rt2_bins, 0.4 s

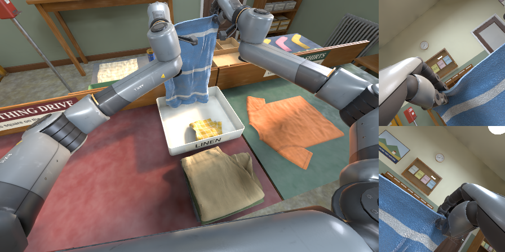R 788 -203 469, 77 17 -61, 59 18 79, 0, tips 17 42 121, 24 56 124, 6 55 124, -13 51 121. L 756 -4 459, 78 5 -63, -62 -7 -78, 0, tips 15 -39 124, 24 -51 125, 6 -52 126, -13 -48 121. Base. Head -8 53. Camera 124 -11 675, 60 -8 -80, -14 -99 0

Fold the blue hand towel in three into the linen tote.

0 110 125 123 127 131 128 255 128 128 128 128 128 128 128 128 128 128 128 128 109 124 123 127 133 128 255 128 128 128 128 128 128 128 128 128 128 128 128 128 128 128 128 128
